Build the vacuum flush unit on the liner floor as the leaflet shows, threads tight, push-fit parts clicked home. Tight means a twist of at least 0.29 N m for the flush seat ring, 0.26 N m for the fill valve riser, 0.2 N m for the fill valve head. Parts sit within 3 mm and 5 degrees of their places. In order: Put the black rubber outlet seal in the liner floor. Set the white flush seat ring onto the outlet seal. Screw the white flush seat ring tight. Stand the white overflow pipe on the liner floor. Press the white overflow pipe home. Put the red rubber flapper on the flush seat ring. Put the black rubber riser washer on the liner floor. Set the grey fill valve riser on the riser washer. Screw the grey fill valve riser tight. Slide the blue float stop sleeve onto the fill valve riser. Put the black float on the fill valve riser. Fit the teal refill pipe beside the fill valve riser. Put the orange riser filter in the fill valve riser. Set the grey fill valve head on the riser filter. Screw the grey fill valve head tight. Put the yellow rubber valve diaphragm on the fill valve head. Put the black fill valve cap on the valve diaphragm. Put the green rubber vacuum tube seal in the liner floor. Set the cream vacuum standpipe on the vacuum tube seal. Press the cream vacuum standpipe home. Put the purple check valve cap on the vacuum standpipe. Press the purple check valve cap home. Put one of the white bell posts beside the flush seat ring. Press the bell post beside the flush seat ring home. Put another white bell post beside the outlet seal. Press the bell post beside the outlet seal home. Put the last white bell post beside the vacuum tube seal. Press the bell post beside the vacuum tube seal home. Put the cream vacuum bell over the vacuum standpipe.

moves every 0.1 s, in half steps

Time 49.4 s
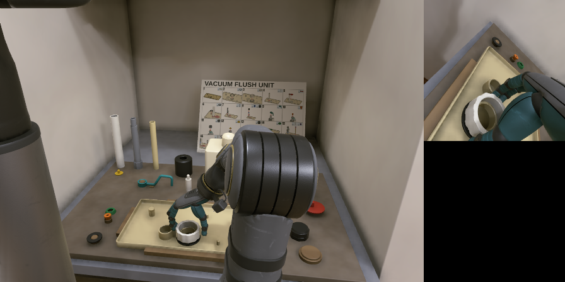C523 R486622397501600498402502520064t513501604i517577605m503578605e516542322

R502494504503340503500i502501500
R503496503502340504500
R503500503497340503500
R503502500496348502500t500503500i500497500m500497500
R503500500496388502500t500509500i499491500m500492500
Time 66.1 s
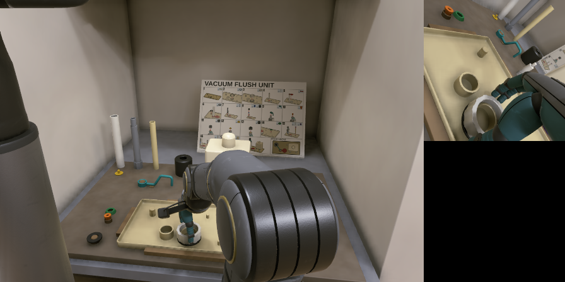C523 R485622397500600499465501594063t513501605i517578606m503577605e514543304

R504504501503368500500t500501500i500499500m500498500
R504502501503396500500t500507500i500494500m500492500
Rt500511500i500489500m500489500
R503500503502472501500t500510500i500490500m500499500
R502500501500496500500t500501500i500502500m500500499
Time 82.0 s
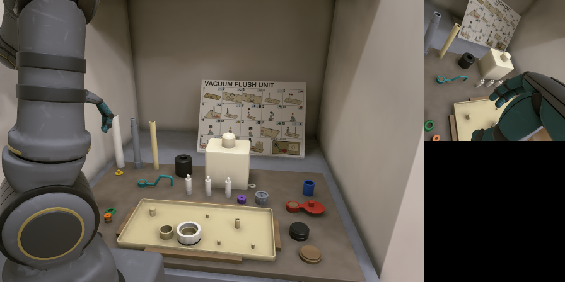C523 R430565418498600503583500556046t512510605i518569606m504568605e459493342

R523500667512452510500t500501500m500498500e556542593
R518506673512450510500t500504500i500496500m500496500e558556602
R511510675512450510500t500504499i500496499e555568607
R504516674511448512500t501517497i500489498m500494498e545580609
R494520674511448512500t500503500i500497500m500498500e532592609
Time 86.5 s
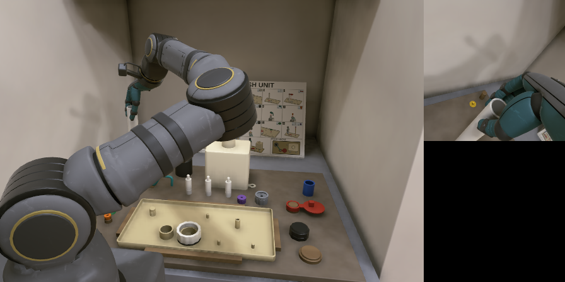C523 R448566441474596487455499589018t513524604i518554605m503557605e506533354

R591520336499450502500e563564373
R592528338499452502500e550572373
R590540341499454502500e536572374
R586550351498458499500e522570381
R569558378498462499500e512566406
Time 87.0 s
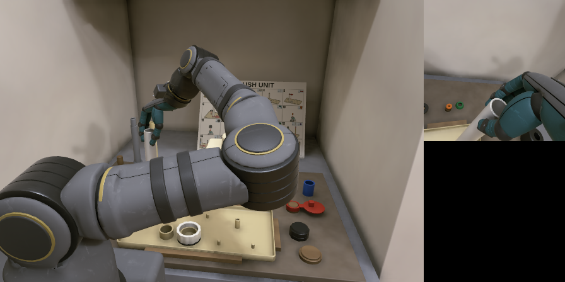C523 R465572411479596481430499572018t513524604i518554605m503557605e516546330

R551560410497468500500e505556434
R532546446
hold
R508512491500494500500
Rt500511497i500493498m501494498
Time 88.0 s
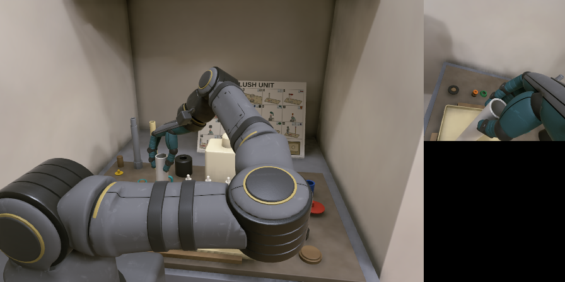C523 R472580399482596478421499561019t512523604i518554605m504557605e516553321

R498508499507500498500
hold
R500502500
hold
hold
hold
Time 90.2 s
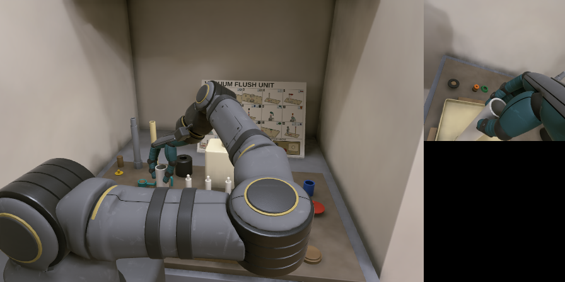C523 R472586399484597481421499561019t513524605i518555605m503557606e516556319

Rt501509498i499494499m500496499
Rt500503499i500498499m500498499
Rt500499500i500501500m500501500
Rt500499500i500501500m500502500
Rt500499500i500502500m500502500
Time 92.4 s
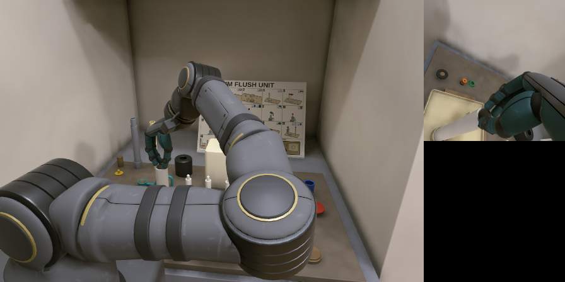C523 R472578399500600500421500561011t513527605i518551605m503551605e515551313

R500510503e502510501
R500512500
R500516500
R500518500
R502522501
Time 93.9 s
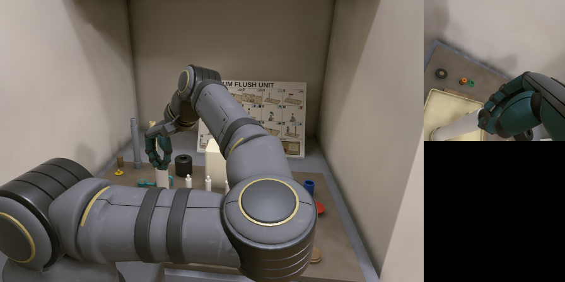C523 R472579400500600501421499561010t513527605i518551605m504550604e515552313

R500478500t499497499i499506500m500510503
R503460503501502498500i499505500m500509503
R515460513504512495500t500493500i500508500m500514502
R534476525508524491500t500489501i500510500m500510499e496478492
R560502544514546486500t500485501i501514500m500511498e491474482
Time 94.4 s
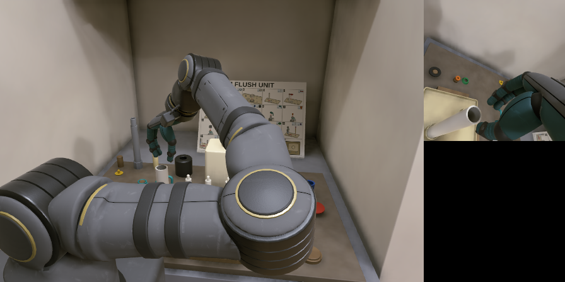C523 R475574402503600503425500566033t512518605i517563606m504565607e515549313

R583520560519564477500e489466475
R598532573521580471500m500504499
R607540578522590464500
R611550576519594458500e477400525
R612560571514596455500e480404562
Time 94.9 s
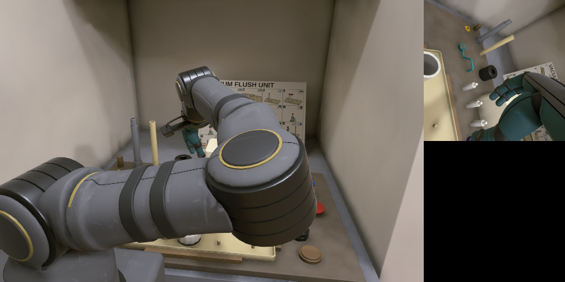C523 R494581415526596506469502595049t512509605i518571606m504571605e512538311

R617572568510594454500e487424598
R624580566505594453500e494454627
R633588562502590453500e498488644
R638594559499584457500e501524651
R641598552496576461500e498550644
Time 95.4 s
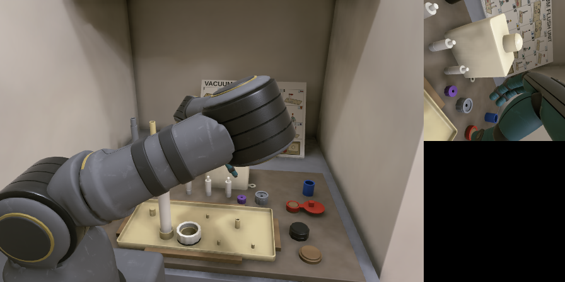C523 R518597426549586484528502596049t512509605i518571606m504571605e511530332

R642602547492566465500e495570636
R643606540490556471500e492584617
R640606535489546478500e487592604
R625596525491532485500e487584575
R602582514e491570549
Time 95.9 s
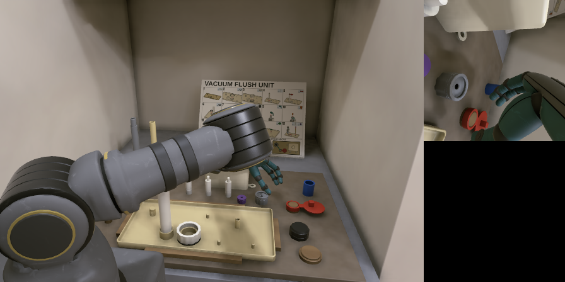C523 R544615432552576462557501582049t512509605i518571606m504571605e510544354

R569556505
hold
R517514501500500497500
hold
hold
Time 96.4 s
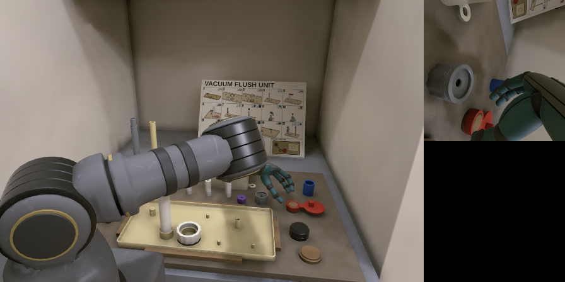C523 R551621432553575461559500581049t512509605i518571606m504571605e509550357

hold
R511512493
R520526485
R528536479502502501500
R528540479t501502500i500498500m500497500
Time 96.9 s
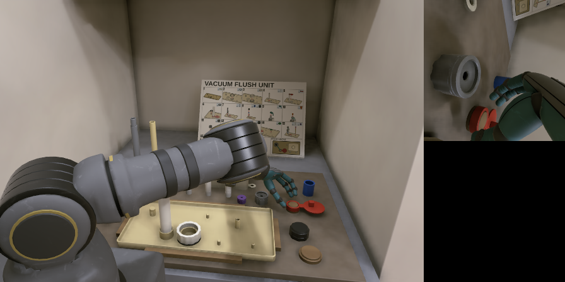C523 R554624431553575461559500581049t512509605i518571606m504571605e509551357

R521530484t501507500i500492500m500492500
R513518490500500500500t500511500i500488500m500488500
Rt500511500i500488500m500488500
Rt500502500i500498500m500498500
Rt500505499i500498499m500500499
Rt501510497i499495498m500498498
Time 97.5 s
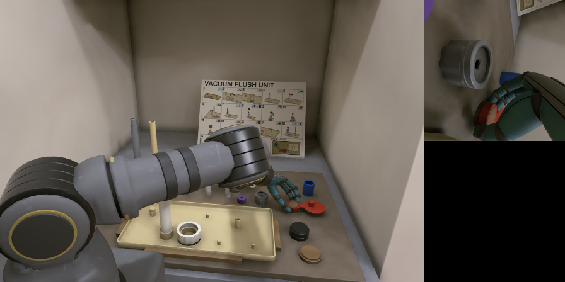C523 R556627429553575461559500580032t513517605i518561605m504562605e510553356

Rt501513497i499493498m500496498
R500496500
R500468500t500511498i500492499m500494499
R498440499t500509498i500493499m500495499e504468485
R483420489e507452472
R463416475i500494499m500496499e509444461
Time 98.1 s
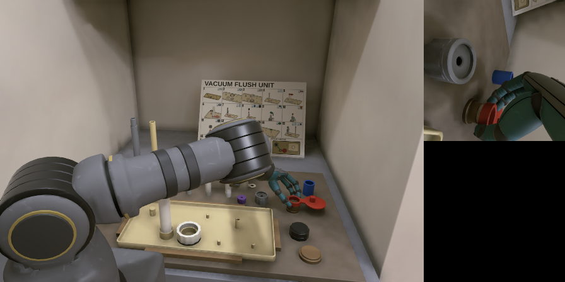C523 R555621429553575461560500580031t513516604i518560605m503561605e510550354

R440402456e507424444
R426386439e502408432
R415370427t500512498i499493499m500495499e492396421
R410364421t501514497i499492498e482394418
R399364425e471396422
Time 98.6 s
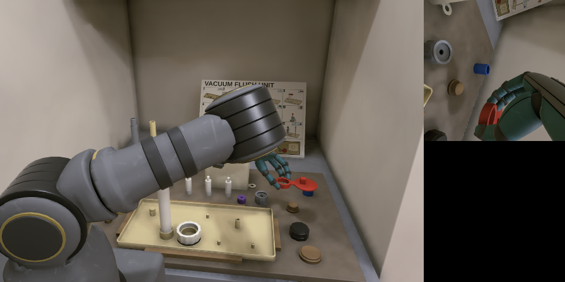C523 R543600418553576462559499581031t513517604i518560605m503561605e511533342

R388372429e463406431
R369388439e461418450
R353406446e461432468
R338424458e464446494
R329442463e466456516
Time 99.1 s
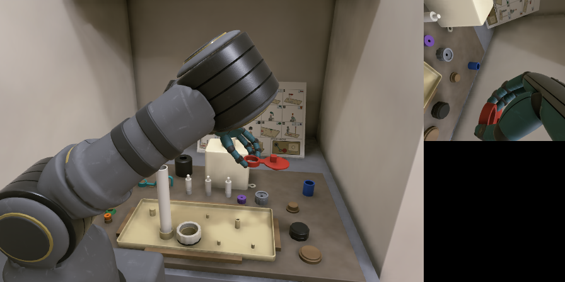C523 R519579407553575462559499581031t513517604i518560605m503561605e504518332

R322458470
R319472475e445450558
R318486479e417434569
R325500483e404436576
R354516486
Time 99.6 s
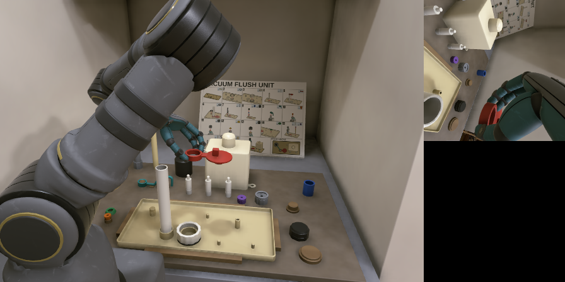C523 R486574402554575461559500581031t513517604i518560605m503561605e493508341

R391528491
R434526495
hold
hold
Rt500509499i500495499
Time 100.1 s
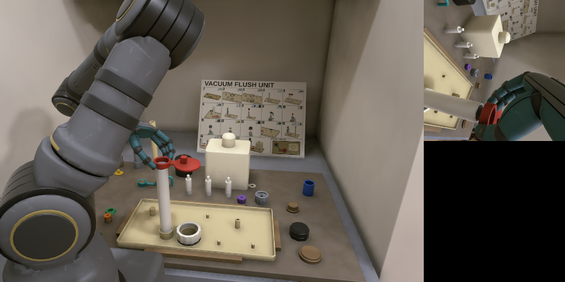C523 R472578401553575461559500580031t513517604i518560605m503561605e485505350

R500500500
Rm501496499
R500500500t500510498
R497502503495500496500
R496502505492500491500e474492520
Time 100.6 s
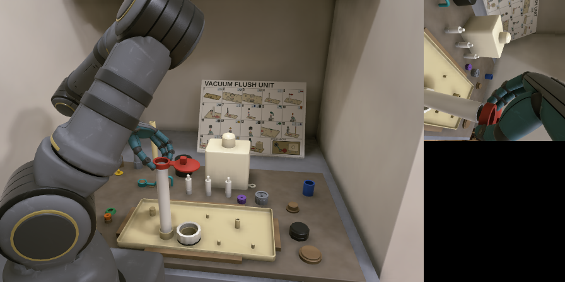C523 R471578400553575461559500580031t512516604i518560605m504561605e485505350

R496502505492498491500
hold
hold
R502500501498500499500
hold
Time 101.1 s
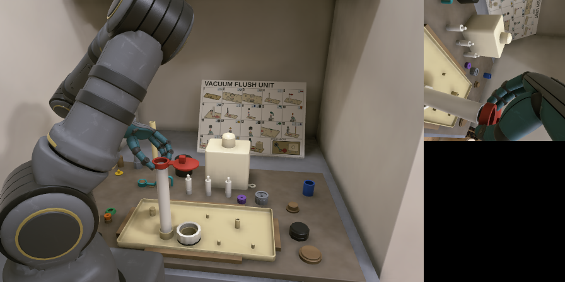C523 R471578401556571459559500581031t512516604i518560605m504561605e481504352

hold
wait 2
R502500501500498500500
R502502501500496500500t502510498
R502504501
R500508500
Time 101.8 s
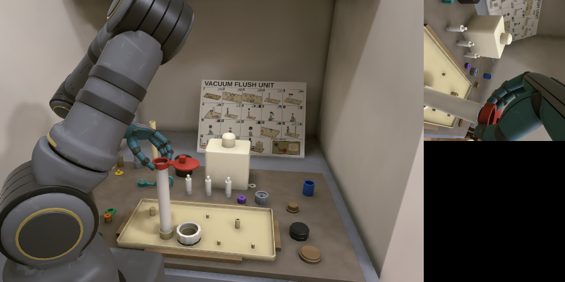C523 R471579401557571459558501581031t513516604i518560605m504561605e481504352

R500510500
R500510500
R502510501
R502510501
hold
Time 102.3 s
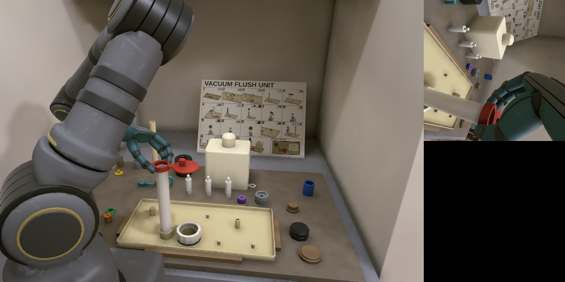C523 R471580401557571459558500582031t513516604i518560605m504561605e481505353

hold
hold
hold
R500528500
R502556501
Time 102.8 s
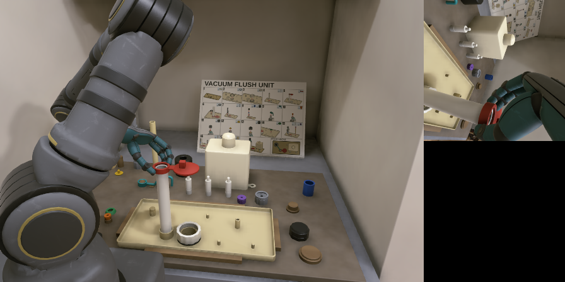C523 R471583401557571459558500582031t513516604i518560605m504561605e481505354

R502586501e503538557
R502600501e504550568
R500610500t500511498i500494499m500495498e507560573
R500612500t500513498i500493499m500494498e504566573
R500614500t500514498i500492499e501572571
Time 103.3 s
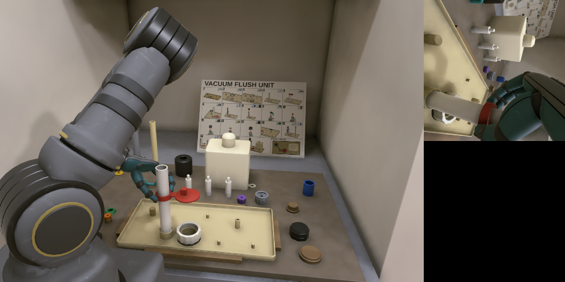C523 R471602401557571459558501582031t513516604i518560605m504561605e482514366

R500612500503498500500e499574567
R501604498e497572557
R501592498t501514497e496566549
R501570498
R500550500
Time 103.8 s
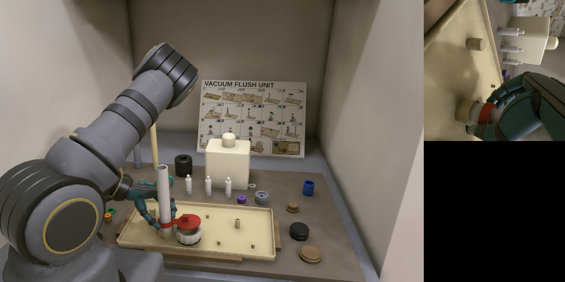C523 R471619401558571460557500582031t513517605i519559606m504561605e481527377

R500530500t501512497i499494498
Rt501510498i499495498m500495498
Ri499495499
hold
Rm500496499
hold
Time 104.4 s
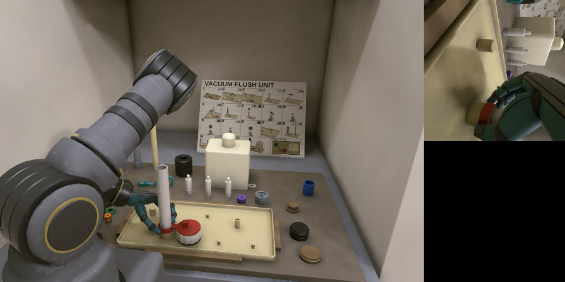C523 R471622401558571460557499582031t513516604i518560605m503561605e481530379

R502500501499502502500
R503498503497514500500
R503498503497526500500
R503498503497526500500
hold
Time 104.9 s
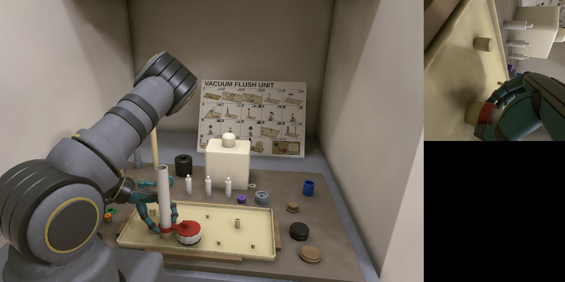C523 R471622401553571454565501576031t513516604i518560605m503561605e481530379

hold
hold
hold
hold
R501500498503492500500
R500500497503484500500
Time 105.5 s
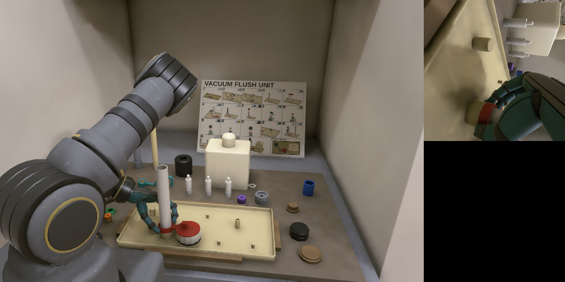C523 R471622401553571453566501575031t513516604i518560605m503561605e481531379

hold
hold
hold
R500500500500498500500
hold
hold
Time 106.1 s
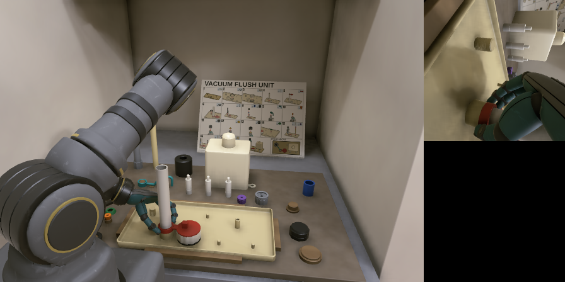C523 R471622401555571457562500579031t513516604i518560605m503561605e481530379

Rt500507499i500496499m500496499
Rt500502500i500499500m500499500
Rt500499500i500501500m500501500
Rt500499500i500502500m500501500
Rt500499500i500502500m500502500
R500496503t500498500i500503500m500503500
R488482511t500495500i500506500m500506500
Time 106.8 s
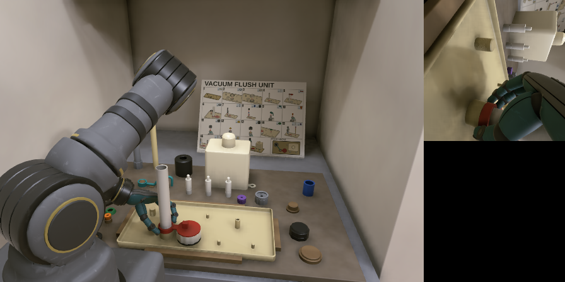C523 R471622401555571457561500579036t513514605i518563605m503564605e481530379

R474462522t500495500i500507500e490490500
R458444533m500504500e477476499
R443434538503502503500t500499500i500502500m500501500e460462498
R415444518511508515500
R386462494524516527500
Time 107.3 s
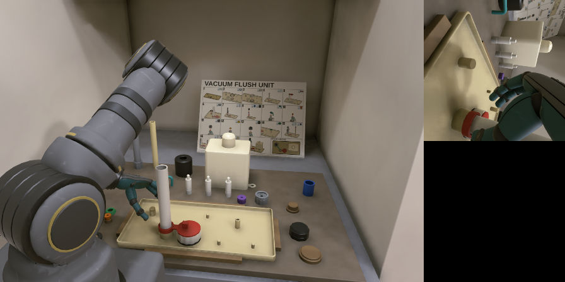C523 R465614406555572457562500579047t512510605i518569605m503569605e476525379

R360482468538526542500
R351494455551534552500e476494507
R363506452561540558500e487496503
R386514456567542560500e496500502
R418526464562540554500
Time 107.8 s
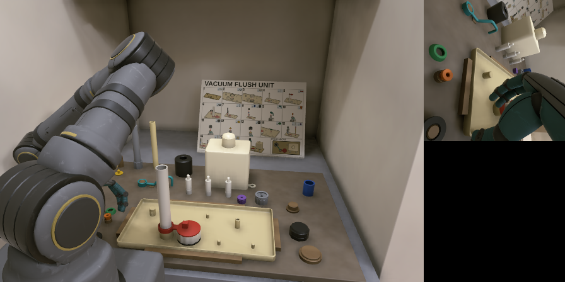C523 R437613400521595477577498564046t512510605i518569605m503569605e471523379

R443534474553532543500
R467530483536522529500
hold
hold
hold
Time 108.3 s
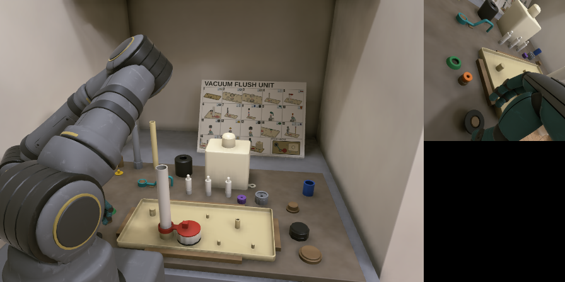C523 R428618397500600500585500552046t512510605i518569605m503569605e470524381

hold
hold
R503518500
R506536499500502497500
R506550499
R503552500
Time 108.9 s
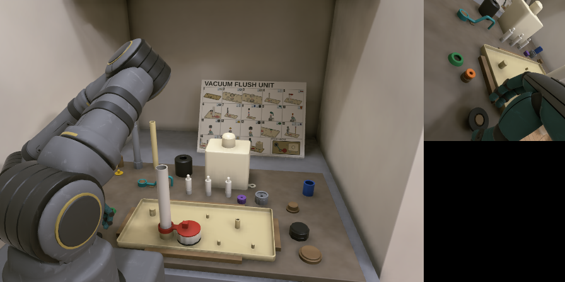C523 R429622397501600500586500551046t512510605i518569605m503569605e469526382

R503538500500500500500
hold
R503510500
Rt500503500i500497500m500497500
Rt500509500i500492500m500491500
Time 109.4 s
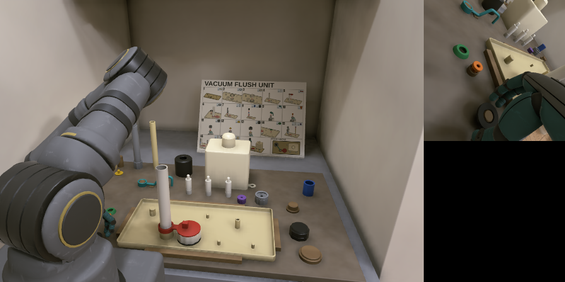C523 R429627397501600500586500551045t512510605i518568605m503568605e467529384

Rt500512500i500488500m500488500
Rt500511500i500488500m500488500
Rt500501500i500499500m500500499
Rt500503499
R500498500
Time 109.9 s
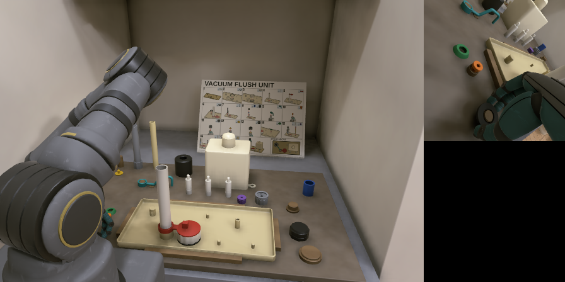C523 R429627397501600500586500551032t512516605i518561606m503561605e467529384

R500494500t501507499i500495499m500496500
R500488500e508498496
R502476501
R502468501t500506499
R502472501i499496499
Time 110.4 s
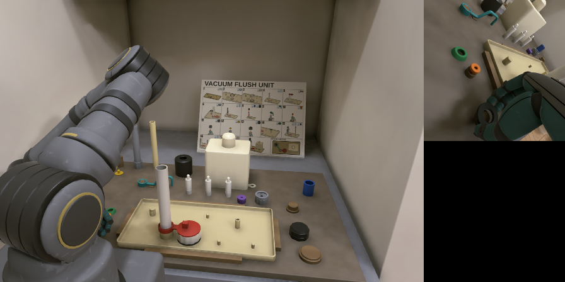C523 R429624397500600500586500551030t513517605i518560606m503559606e468528383

hold
hold
hold
hold
R517486514
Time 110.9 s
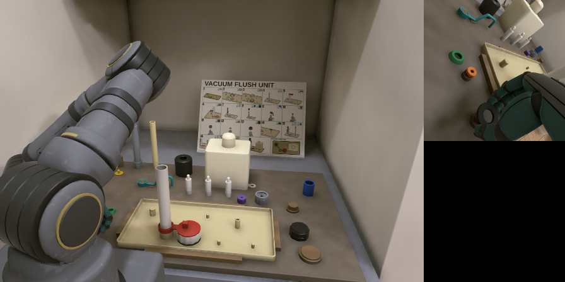C523 R429622397501600500586500551030t513517605i518560605m503559606e469527382

R536472529502500501500
R568456553
R594448572e574452432
R616450585e581458424
R627460591
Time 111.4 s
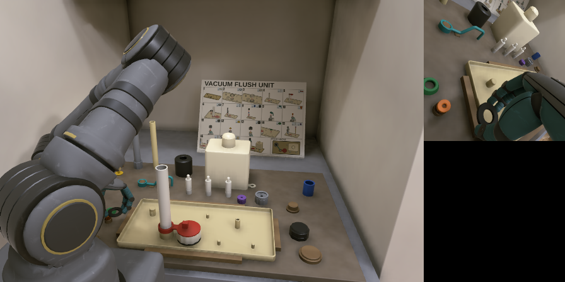C523 R443614408500600500586500551030t513517605i518560605m503559606e479520374

R621484586500500500500
R607508575
R576536555
R549552535
R524546518
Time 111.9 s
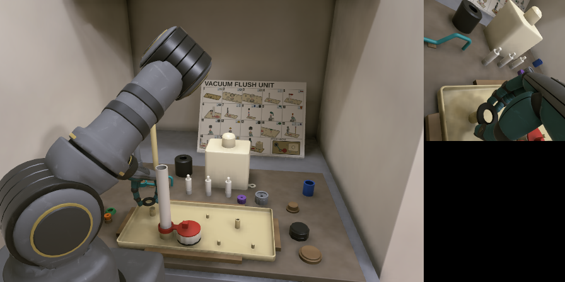C523 R459618420500600500586500551030t513517605i518560605m503559606e487520368

hold
R505512504
hold
hold
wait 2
R503504500
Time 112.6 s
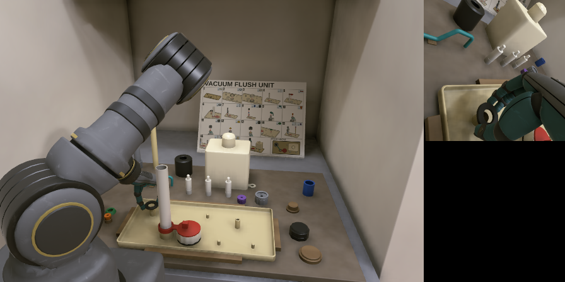C523 R460620421500600500586500551030t513517605i518560605m503559606e487522370

R504508501
R504510501e507512504
R502512501
R502512501
R502512501
